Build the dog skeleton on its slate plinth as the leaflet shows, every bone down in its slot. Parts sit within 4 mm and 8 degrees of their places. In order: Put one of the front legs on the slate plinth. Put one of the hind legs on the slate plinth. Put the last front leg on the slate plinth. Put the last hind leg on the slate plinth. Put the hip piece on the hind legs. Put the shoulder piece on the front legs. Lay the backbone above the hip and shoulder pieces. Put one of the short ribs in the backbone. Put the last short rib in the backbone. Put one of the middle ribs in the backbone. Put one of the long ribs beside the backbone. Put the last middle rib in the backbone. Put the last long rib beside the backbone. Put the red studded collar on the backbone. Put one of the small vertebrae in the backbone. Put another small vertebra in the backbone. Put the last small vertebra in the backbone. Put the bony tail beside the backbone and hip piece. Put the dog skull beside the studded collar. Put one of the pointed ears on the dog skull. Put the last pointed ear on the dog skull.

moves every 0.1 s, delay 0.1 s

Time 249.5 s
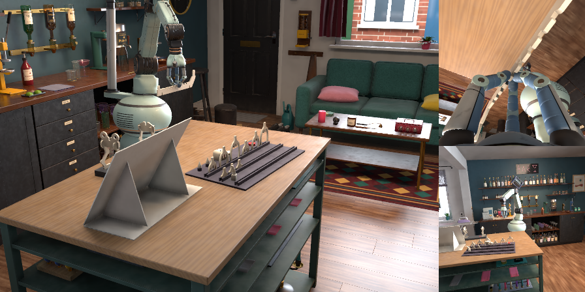C519 R450606795501600500412501547001t500490646i505506645m495506645e418514870

B497500505
B492500501
B481500500
B468500500
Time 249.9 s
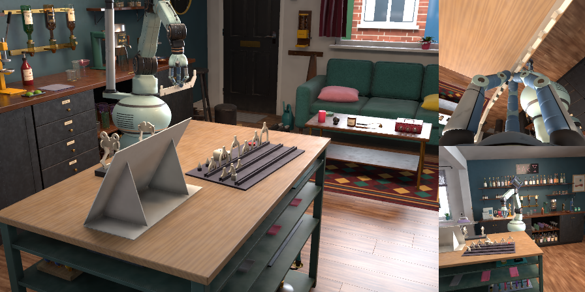C519 R451606794501600500411501546001t500490646i505506645m495506645e416514866

B455500501
B446500501
B440500501
B437501501
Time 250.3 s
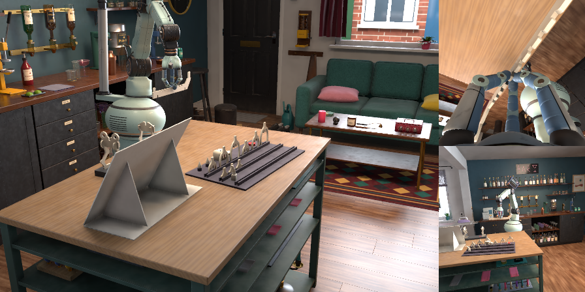C519 R442606776501600500411501545001t500490646i505506645m495506645e406514847

B439501501
B443500501
B451500501
B461500501
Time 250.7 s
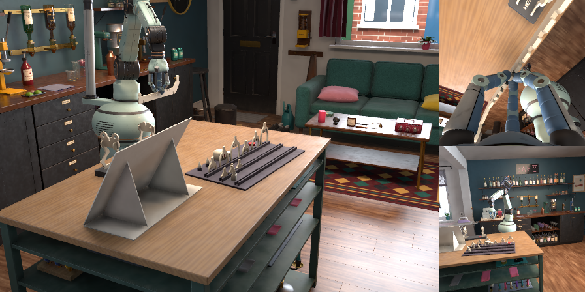C519 R431607755502600500411501545001t500490646i505506645m495506645e397514830

B474500500
B488500500
hold
hold
